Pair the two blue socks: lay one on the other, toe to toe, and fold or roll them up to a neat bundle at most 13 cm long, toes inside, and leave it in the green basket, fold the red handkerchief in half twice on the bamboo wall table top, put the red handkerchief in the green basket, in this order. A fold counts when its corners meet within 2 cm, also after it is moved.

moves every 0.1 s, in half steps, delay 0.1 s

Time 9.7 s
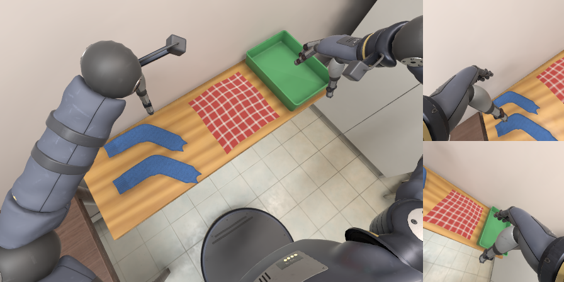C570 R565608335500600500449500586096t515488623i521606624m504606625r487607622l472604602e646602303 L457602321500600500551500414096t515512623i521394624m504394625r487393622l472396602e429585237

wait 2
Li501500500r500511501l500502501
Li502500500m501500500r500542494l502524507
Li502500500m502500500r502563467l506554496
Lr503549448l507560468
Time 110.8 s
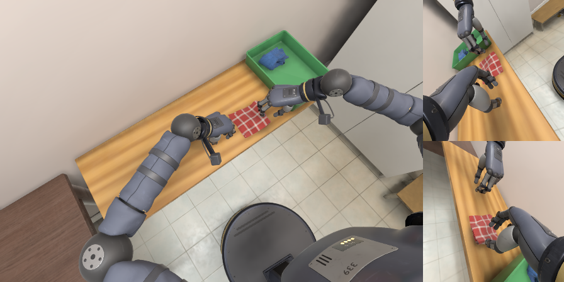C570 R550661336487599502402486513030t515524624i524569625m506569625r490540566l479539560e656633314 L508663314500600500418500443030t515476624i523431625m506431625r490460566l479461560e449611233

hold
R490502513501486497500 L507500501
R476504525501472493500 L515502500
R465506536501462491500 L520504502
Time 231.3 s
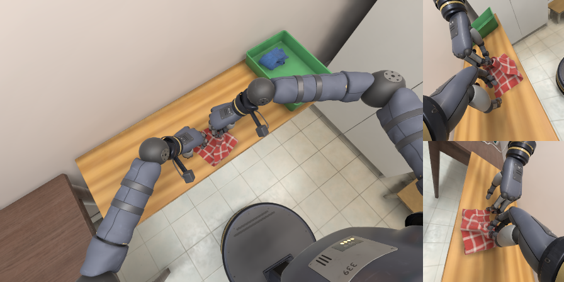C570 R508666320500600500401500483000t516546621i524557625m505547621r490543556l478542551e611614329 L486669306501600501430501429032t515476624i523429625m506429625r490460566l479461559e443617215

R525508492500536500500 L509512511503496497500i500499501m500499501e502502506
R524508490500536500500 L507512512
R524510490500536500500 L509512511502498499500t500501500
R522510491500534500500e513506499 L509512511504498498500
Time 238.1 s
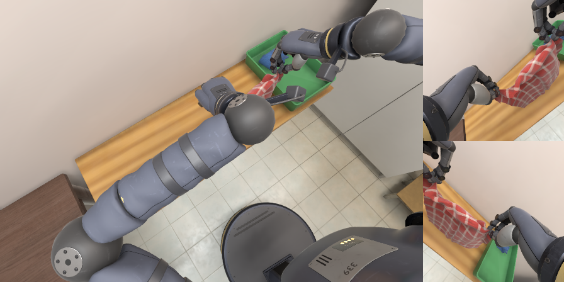C570 R546611342492599507427490568000t516546621i524558625m505546621r490543556l478542551e645589327 L506611314496599510538510408000t519456623i521445627m507453624r489457556l478458551e453586240

hold
L500500500500498500500i493518492
hold
Li492514494m500501500
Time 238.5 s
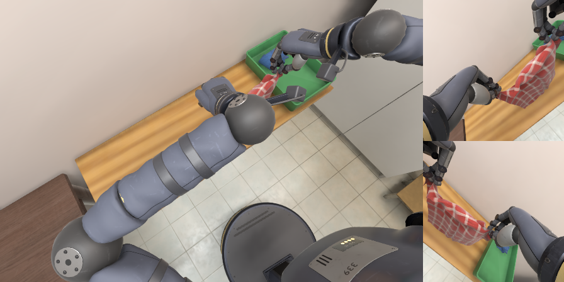C570 R546611342492599507427490568000t516546621i524558625m505546621r490543556l478542551e645589327 L506611314496599510539510408000t517453622i527451625m505462619r489457556l478458551e453586240

Lt502482491i494510495
hold
hold
hold
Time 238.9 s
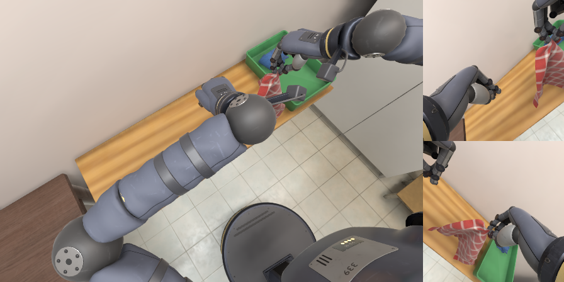C570 R546611342492599507427490568000t516546621i524558625m505546621r490543556l478542551e645589327 L506611314496599510539510409000t514449620i524455624m505463619r489457556l478458551e453586240

Lt502493498i497502499m501494503r500500501l501501501
Lt502494498r500501502
Lt501498499i499501499m500493504r500501501
Lt500502500i500501500m500492505r500499499l500499499
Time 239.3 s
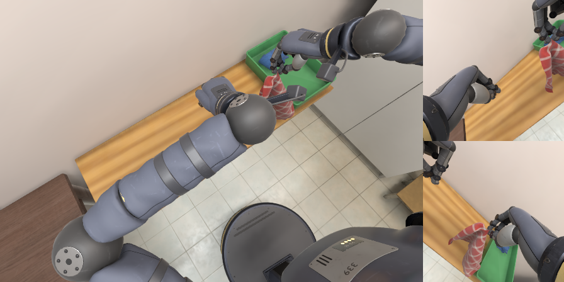C570 R546611342492599507427490568000t516546621i524558625m505546621r490543556l478542551e645589327 L506611314496599510539511409000t514449621i523453625m505461619r490457557l478459552e453586240

Lt499506501i501499500m499490506r500499498
Lt499508502i502497501m499489507r500501502l500501501
Lt498507502i502498501m499490507r500502504l501502503
Lt498506501m498490507l501501503
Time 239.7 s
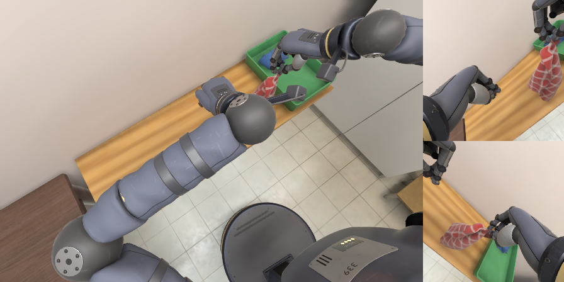C570 R546611342492599507427490568000t516546621i524558625m505546621r490543556l478542551e645589327 L506611314496599510539511409000t514449620i524452625m505461619r490457557l478458551e453586240

hold
hold
Lt497507501l500500501
Li502497501m497490507
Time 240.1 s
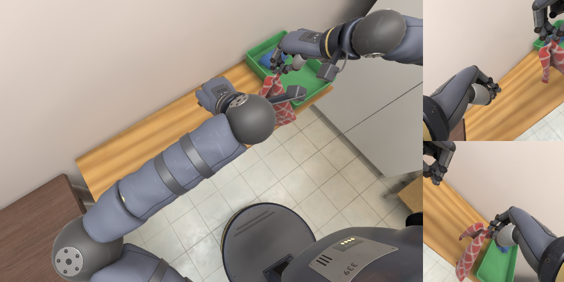C570 R546611342492599507427490568000t516546621i524558625m505546621r490543556l478542551e645589327 L506611314496599510539510409000t515449619i525452625m505461620r490459560l479459554e453586240

hold
Lt496507502m497489507
hold
hold
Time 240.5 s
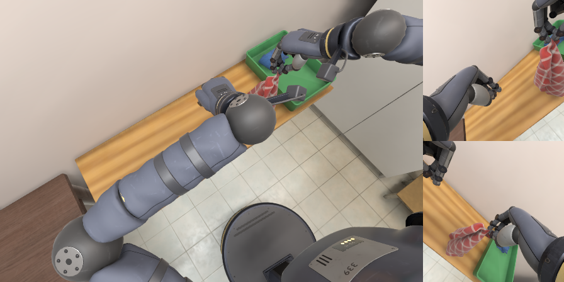C570 R546611342492599507427490568000t516546621i524558625m505546621r490543556l478542551e645589327 L506611314496599510539510409000t515450619i526451625m505461620r490459560l478460555e453586240

Lt495507502
Li501498501
hold
hold
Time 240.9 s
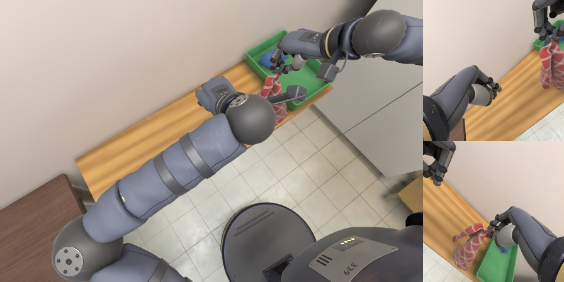C570 R546611342492599507427490568000t516546621i524558625m505546621r490543556l478542551e645589327 L506611314496599510539511409000t515450619i527450626m505461620r490459560l478460555e453586240

Li501498501
Lt495507501
hold
hold
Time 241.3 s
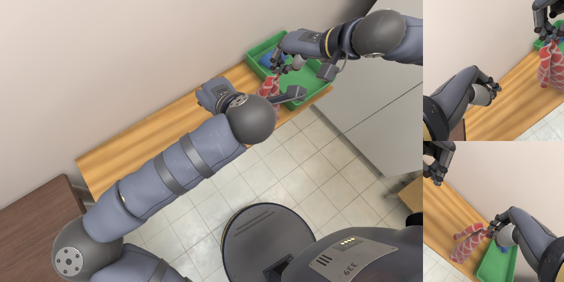C570 R546611342492599507427490568000t516546621i524558625m505546621r490543556l478542551e645589327 L506611314496599510539510409000t515450618i527450626m505461621r490459560l478460555e453586240

Lt495507502
Li499501500
hold
Lt496503501i498502499
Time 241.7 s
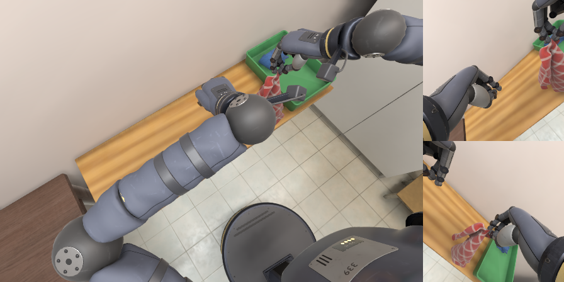C570 R546611342492599507427490568000t516546621i524558625m505546621r490543556l478542551e645589327 L506611314496599510539511409000t514454619i528449626m502452626r490459560l478460555e453586240

Lm500499500
hold
hold
hold
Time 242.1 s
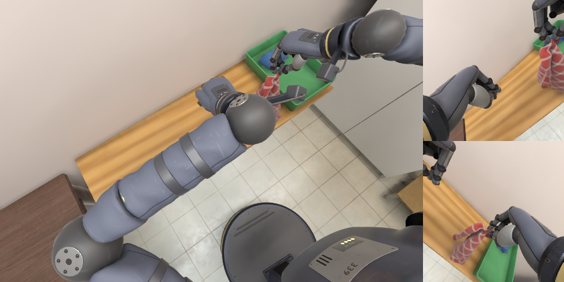C570 R546611342492599507427490568000t516546621i524558625m505546621r490543556l478542551e645589327 L506611314496599510539511409000t513454619i525452625m502452626r490459560l478460555e453586240

Li500498501m500501500
hold
hold
Lt497502501
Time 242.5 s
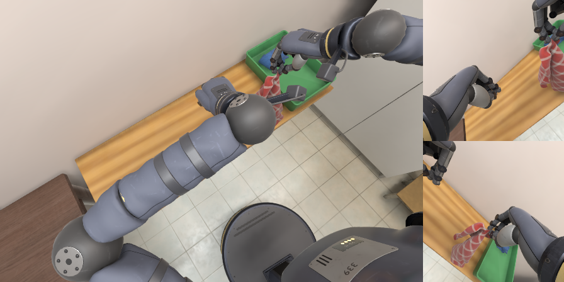C570 R546611342492599507427490568000t516546621i524558625m505546621r490543556l478542551e645589327 L506611314496599510539511409000t513455619i525451625m502452626r490459560l478460555e453586240

Li500501500
Lm501500499
hold
Li499501500
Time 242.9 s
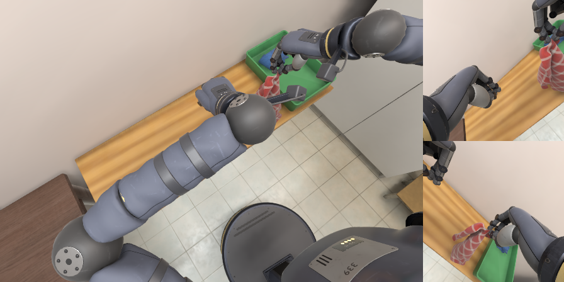C570 R546611342492599507427490568000t516546621i524558625m505546621r490543556l478542551e645589327 L506611314496599510539511409000t513454619i525451625m502452626r490459560l478460555e453586240

hold
hold
Lm500502499
hold
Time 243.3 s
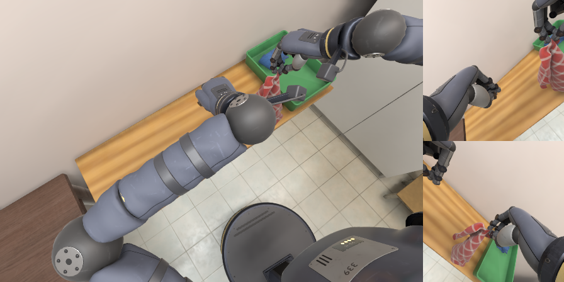C570 R546611342492599507427490568000t516546621i524558625m505546621r490543556l478542551e645589327 L506611314496599510539511409000t513454619i524451625m503452626r490459560l478460555e453586240

hold
hold
hold
hold
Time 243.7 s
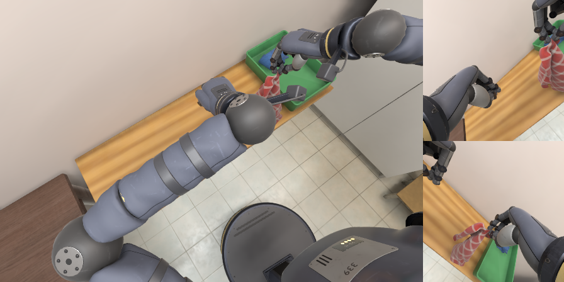C570 R546611342492599507427490568000t516546621i524558625m505546621r490543556l478542551e645589327 L506611314496599510539510409000t513454619i524451625m502452625r490459560l478460555e453586240

Lm501501499
hold
hold
hold
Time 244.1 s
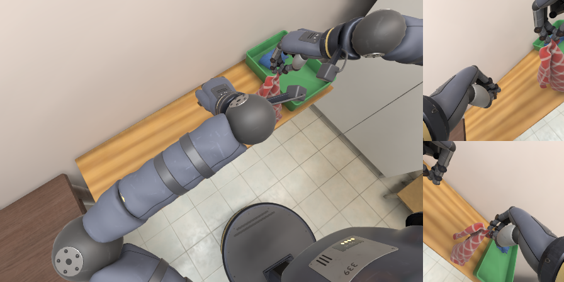C570 R546611342492599507427490568000t516546621i524558625m505546621r490543556l478542551e645589327 L506611314496599510539510409000t513454619i524451625m503452625r490459560l478460555e453586240

hold
hold
hold
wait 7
L501524502504500490500m500502499
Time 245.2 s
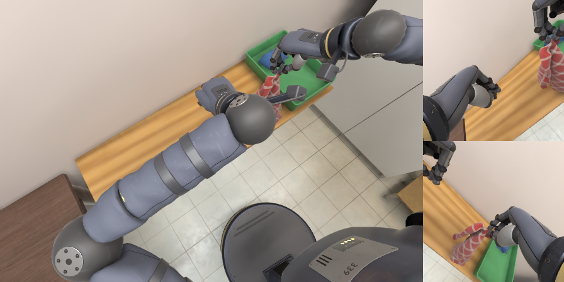C570 R546611342492599507427490568000t516546621i524558625m505546621r490543556l478542551e645589327 L506611314496599510539511409000t513455620i524451625m503452625r490459560l478460555e453586240

L503548501510500477500t497506502i501495502m500499500r500500501
L502562499512500471500t496519503i502485502m501487501r500500502l500500502
L504566498513500469500t496530503i501477502m499475502r500499503
L506568500512500467500t499527501i500478500m501476500r500499503
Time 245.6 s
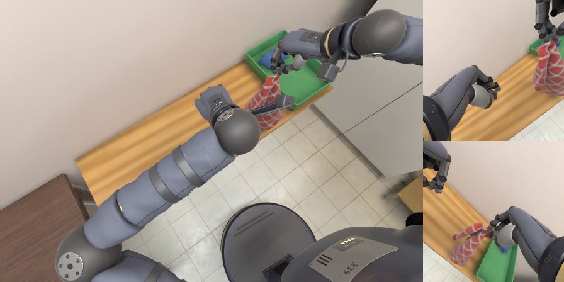C570 R546611342492599507427490568000t516546621i524558625m505546621r490543556l478542551e645589327 L507619314510598516540510409000t512460621i525446627m503448626r490459561l478460556e449595236

L507566501513500469500t502516500i499484499m501483499r500500502l500500502e481560454
R500500500500502500500 L506560504515500468500t502506500i498491498m502492498
L509556505515498468500t502501501r500501501
L517558510515498468500m501498500r500501501l501501501
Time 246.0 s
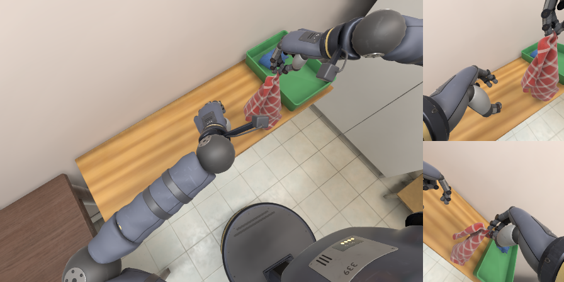C570 R546611342492599507427490568000t516546621i524558625m505546621r490543556l478542551e644589327 L509633315533591525543509410049t512486623i525422626m504423625r490458564l478460558e445609226

L526562515516498470500t502500501
L532562520518498471500m501499500r500501501
L535556522518498471500
L532546521515496474500
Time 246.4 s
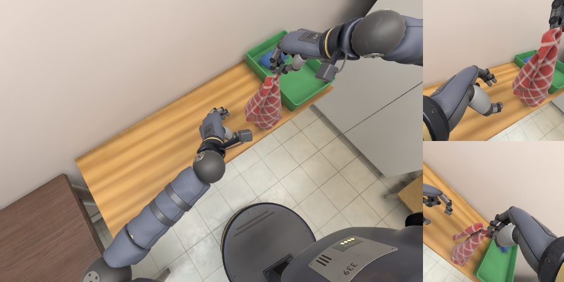C570 R545611342492599507428490568000t516546621i524558625m505546621r490543556l478542551e644589327 L515646319552577536546510412051t514487624i524421625m505421625r490460565l478461559e447624220

L526536515513496480500t501499500
L515520509508498488500t501499501e511526495
hold
hold
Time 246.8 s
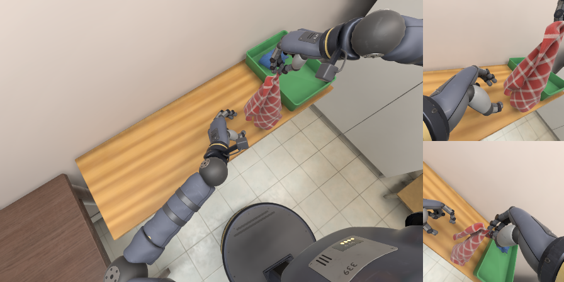C570 R545611342492599507428490568000t516546621i524558625m505546621r490543556l478542551e644589327 L521654323563564544549510414050t514486624i524421625m506421625r490460566l479461559e451635219

hold
hold
L510512515494512496500
L519522531490524491500
L521522535489526489500
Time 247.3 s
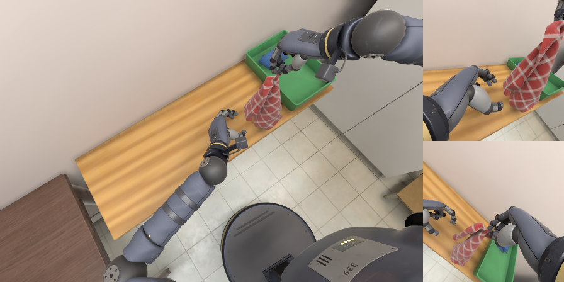C570 R545611341492599507428490568000t516546621i524558625m505546621r490543556l478542551e644589327 L522655324565564540547508412050t515486625i524421625m506421625r490460566l479461559e451634220

L521520530492522490500
L522516523495512493500
L526516515
L529516512
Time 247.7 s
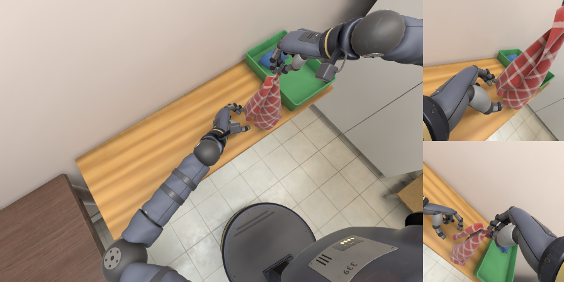C570 R545611342492599507428490568000t516546621i524558625m505546621r490543556l478542551e644589327 L527659330575561526533500405050t515486625i524421625m506421625r490460566l479461559e452629229

L526514511
L516506507
L505502502
hold
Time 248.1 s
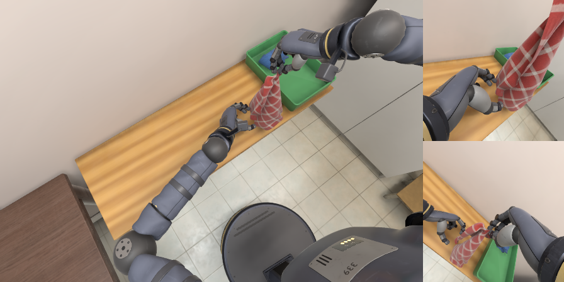C570 R545611342492599507428490568000t516546621i524558625m505546621r490543556l478542551e644589327 L532662332575561525532500405050t515486625i524421625m506421625r490460566l479461559e456632232

hold
hold
Lt500496500i500504500m501504500
Lt500488500i500512500m501512500
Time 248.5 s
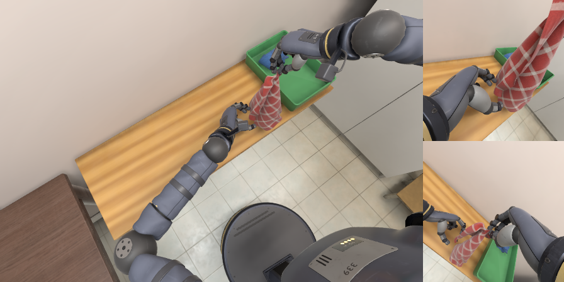C570 R545611342492599507428490568000t516546621i524558625m505546621r490543556l478542551e644589327 L532662332575561526533500405050t515486625i524421625m506421625r490460566l479461559e456632232

Lt500488500i500512500
Lt500488500i500513500m500512500
Lt500488500i500511500m500511500
Lt501491498i499505499m499504499
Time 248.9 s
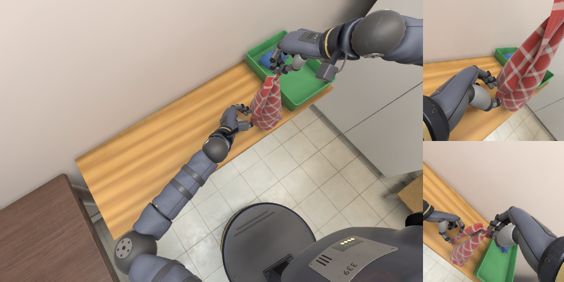C570 R545611342492599507428490568000t516546621i524558625m505546621r490543556l478542551e644589327 L532662332575561526533500405025t515473625i524434626m507433625r490460566l479461559e456632232

Lt502477492i498512496m499511496r500500497l500500498
Lt504469486i497516494m499515493l501500497
Li498514495r500500497
Lt503480490r500500497l501499498
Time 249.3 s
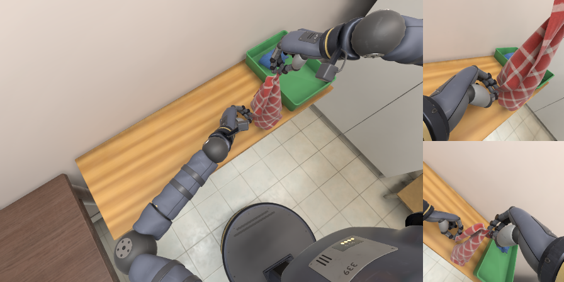C570 R545611342492599507428490568000t516546621i524558625m505546621r490543556l478542551e644589327 L532662332575561526533500405000t516457621i523443624m506445623r490460564l479461557e456632232

Lt502484492i499512496m499507497l501499498
Lt501488495i499510497m499506498r500500497l500500498
Lt501493498i499507498m500504499l500500498
Lt500496499i499505499m500503500r500499497l500500498
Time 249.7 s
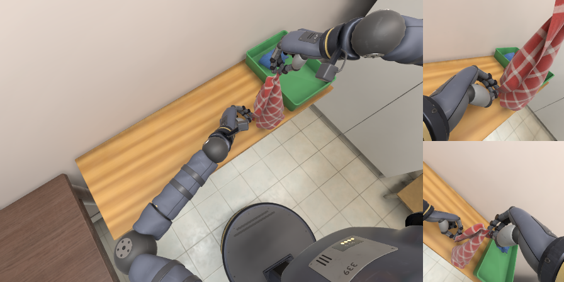C570 R545611342492599507428490568000t516546621i524558625m505546621r490543556l478542551e644589327 L532662332575561526533500405000t516456621i524444625m505446623r490460560l479460555e456632232

Lt501489496i498508497m500506498l500499498
Lt502486495i498510497m500507497r500499498l500499498
Lt502485494i498510496r500499498
Lm500507497l500499499
Lr499499499
Lr499498499
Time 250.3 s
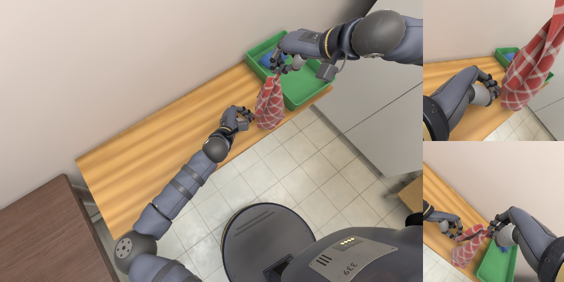C570 R545611342492599507428490568000t516546621i524558625m505546621r490543556l478542551e644589327 L532662332575561526533500405000t516457622i523445625m507447624r490458556l478458551e456632232

hold
L497496497501500502500m499507496
R499500503 L484480492497500508500
R496500506 L469460487493500516500e474444500
R495500509 L458448482491498521500
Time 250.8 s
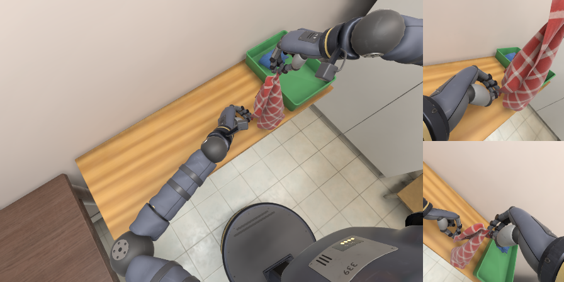C570 R545611342492599507428490568000t516546621i524558625m505546621r490543556l478542551e644589327 L530659331572565525533500406000t516457622i523445625m506447624r490457556l478458551e455630232

R496502510500502500500 L453442480490498523500
R496502512 L454440482490498523500
R493502514 L454440487489498522500
R489502520500502500500 L453442495490498523500
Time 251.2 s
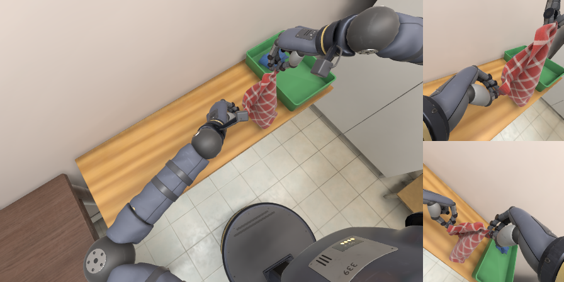C570 R544611345492599507428490569000t516546621i524558625m505546621r490543556l478542551e643590327 L519647327559578521535499406000t516457622i523445625m506447624r490457556l478458551e449616231

R485502526 L454444504492498527500
R480504530502502499500 L455446512491494532500
R478504535502504499500e478494505 L456446518492492533500i498510496e512436525
R475504540501504502500 L455444523492492533500e513436527
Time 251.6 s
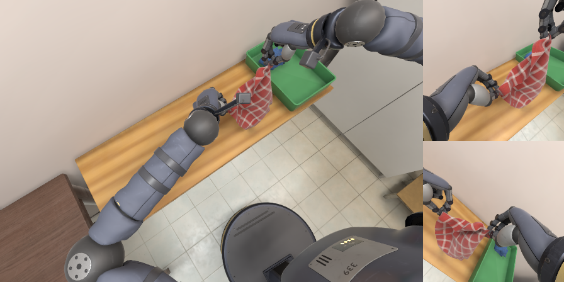C570 R540612351493599507429490570000t516546621i524558625m505546621r490543556l478542551e639590328 L508635328540590517538500408000t516457622i523445625m506447623r490457556l478458551e448603233

R472504544 L450442525493492535500e518438527
R471506544500502500500 L450442527493492535500
R471506544500504500500 L450444527493492535500
R471504540 L454450525493492535500
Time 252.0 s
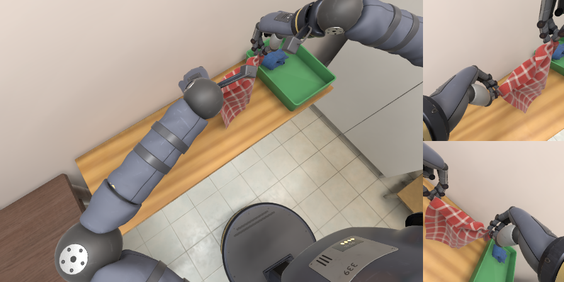C570 R534613360493599507431490572000t516546621i524558625m505546621r490543556l478542551e633590329 L496623334515598513543506410000t516457622i524445625m506448623r490457556l478458551e451590239

R474504537501504502500 L461460527492494533500
R471502544503502501500 L459470536498496520500
R462502556 L453482549501498508500
R456504561503500503500 L450492557503500503500
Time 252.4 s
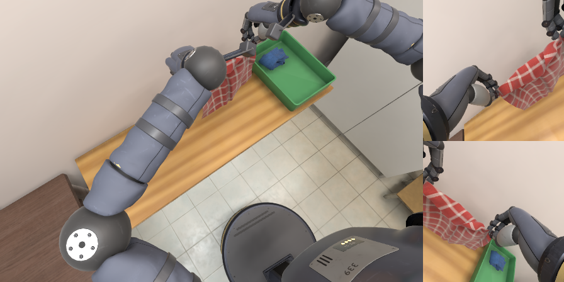C570 R528614370493599508432489573000t516546621i524558625m505546621r490543556l478542551e625590330 L486615341495599510545511411000t516457622i524445625m506448623r490457556l478458551e457582245

R455506559 L455502559e520502522
R468518548503500503500e462502498 L468520548505500502500
R480534532506500504500 L480534532
R495546509 L495548509504500500500
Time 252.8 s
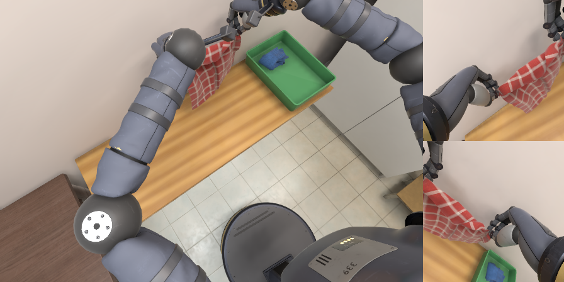C570 R519617382491599510432487572000t516546621i524558625m505546621r490543556l478542551e613591330 L477617352494599512545513412000t516457622i524445625m506448623r490457556l478458551e461583249

R506556489 L507556491504500500500
R516554476504500505500 L516556476505500502500
R523554467507500506500 L523554467506500504500
R532556457507500506500 L529556456509500505500
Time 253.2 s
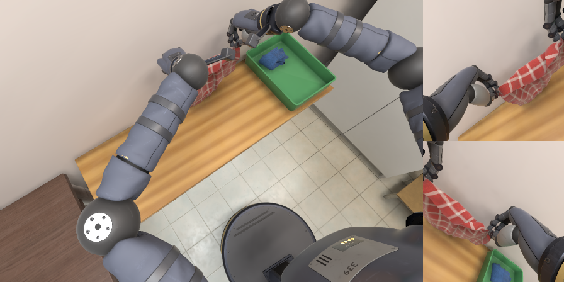C570 R521629379488598513433483572000t516546621i524558625m505546621r490543556l478542551e618597331 L479629350493599515544517412000t516457622i524445625m506448623r490457556l478458551e458589248

R536558451505500507500 L535560449509500505500t502485493
R537560448505500507500 L536560446508500503500
R535562449507500508500e558532489 L537560448508500503500e485528480
R537562448507500508500e534514493 L535560449509500505500e490528485
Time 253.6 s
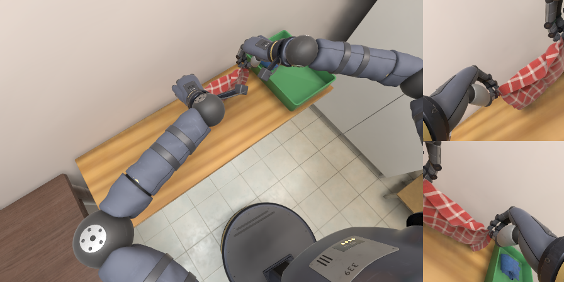C570 R528642369483597518434476571000t516546621i524558625m505546621r490543556l478542551e631606330 L486642339489597522544524413000t516457622i524445625m506448623r490457556l478458551e454596243

R537560448507500506500e552538483 L537560448509500505500e491534489
R537556448507500508500e550552480 L537558448510500504500e497538488
R536556451507500508500e547544477 L535554449510500504500
R536554451509500507500e544540476 L535554449510500504500
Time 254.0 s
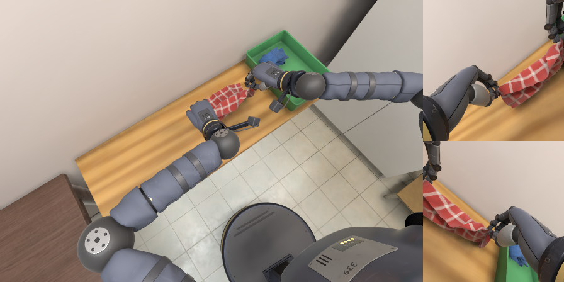C570 R536655358478595524436467569000t516546621i524558625m505546621r490543556l478542551e643613326 L494655328485594529543533416000t516457622i524445625m506448623r490457556l478458551e452603240

R535552449510500509500e543538474 L535552449511500506500
R535550449510500509500 L535550449511500506500
R534548452510500509500 L534548450511500506500
R531544455508500510500 L531544455511500506500
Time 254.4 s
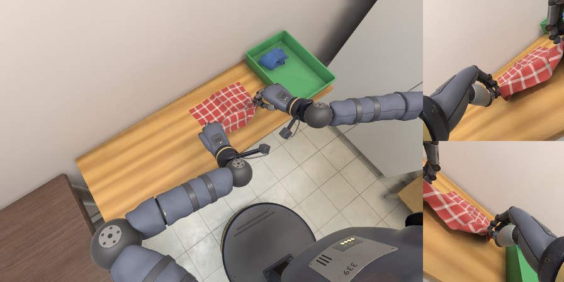C570 R544666347472591531438458566000t516546621i524558625m505546621r490543556l478542551e652622320 L502666317482591538541542419000t516457622i524445625m506448623r490457556l478458551e452613238

R527536461507500508500 L527538461511500506500e515538505
R525528466507500506500 L524530464509500505500e513528506
R523524467507500506500 L523524467506500504500
R521520468507500506500 L520520470505500502500
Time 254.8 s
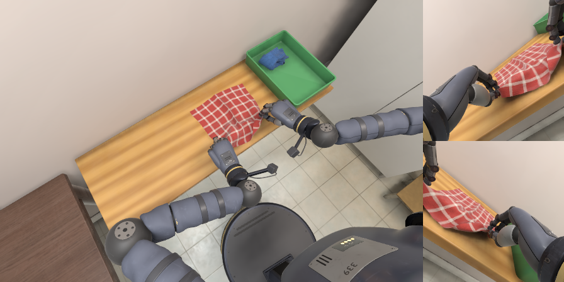C570 R550673338466587536441451564000t516546621i524558625m505546621r490543556l478542551e659628314 L507673309478587545539550423000t516457622i524445625m506448623r490457556l478458551e455621239

R519518473506500504500 L519518473505500502500
R511510485 L512510482503500503500
hold
R500500500
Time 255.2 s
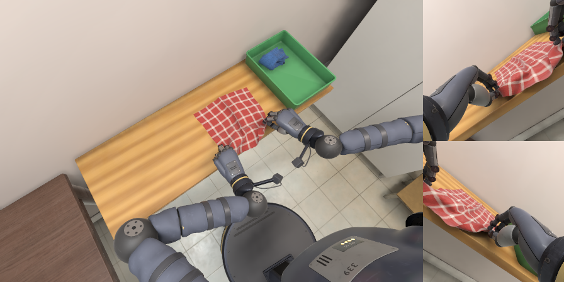C570 R553676334464585539442447562000t516546621i524558625m505546621r490543556l478542551e663631310 L511676304476585547538553424000t516457622i524445625m506448623r490457556l478458551e457627239

hold
hold
hold
R511502506497502499500 L509502505503498501500
R524502512497504497500 L518504512503496503500e522512523
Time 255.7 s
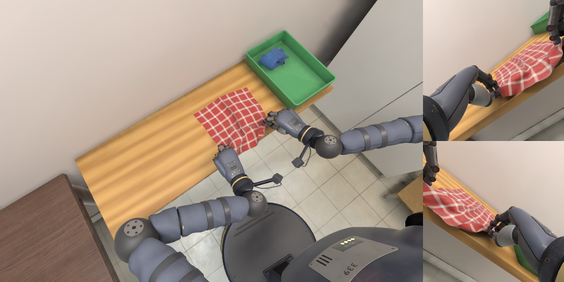C570 R553676334464585539442447562000t516546621i524558625m505546621r490543556l478542551e663631310 L511676304476585547538553424000t516457622i524445625m506448623r490457556l478458551e457627239

R529502512497504497500 L523502514503494503500e527512528
R524502512497504499500 L522502511503494501500e525512524
R516500507 L513502506503498501500
R504500500
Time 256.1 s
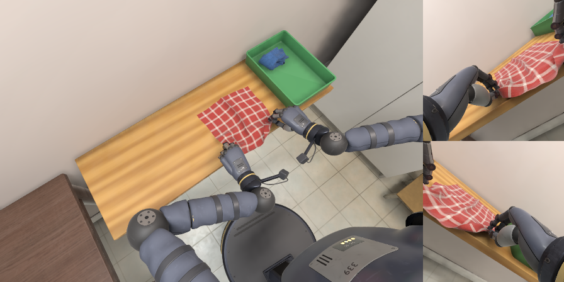C570 R559677337467586538443450565000t516547621i524558625m505546621r490543556l478542551e667628309 L515677307473583548540555427000t516457622i524445625m506448623r490457556l478458551e463629244

hold
hold
R500494500 L500494500
R500490500t501511494i498491496m501500499r500499501l500500501 L500488500t501491496i499505498m500501499r500501502l501501501
